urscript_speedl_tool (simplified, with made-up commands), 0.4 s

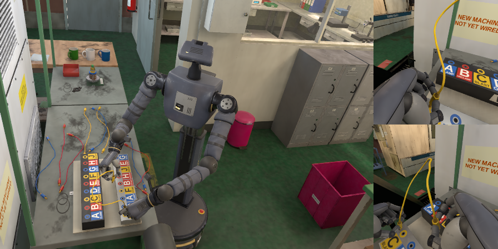R -198 1083 1075, 39 76 -52, -71 -12 -70, 2, tips 18 34 106, 18 58 108, 6 45 62, -10 44 56, -22 42 51. L -127 1169 979, -56 74 38, 58 2 81, 2, tips 17 -36 106, 19 -59 108, 7 -46 62, -10 -44 55, -22 -43 50. Base. Camera 1237, 8 55 83, 99 -14 0

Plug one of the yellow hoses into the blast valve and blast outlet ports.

right: speedl(in_tool([0.000, 0.000, 0.000, 0.00, 0.00, 0.00]), a=5)
right: rq_move(255)
right: set_thumb([0.000, 0.000, 0.000])
right: set_index([0.000, 0.000, 0.000])
right: set_middle([0.000, 0.000, 0.000])
right: set_ring([0.000, 0.000, 0.000])
right: set_little([0.000, 0.000, 0.000])
left: speedl(in_tool([-0.002, 0.002, 0.012, -0.04, 0.04, -0.04]), a=5)
left: rq_move(255)
left: set_thumb([0.000, 0.000, 0.000])
left: set_index([0.000, 0.000, 0.000])
left: set_middle([0.000, 0.000, 0.000])
left: set_ring([0.000, 0.000, 0.000])
left: set_little([0.000, 0.000, 0.000])
set_base([0.000, 0.000, 0.000])
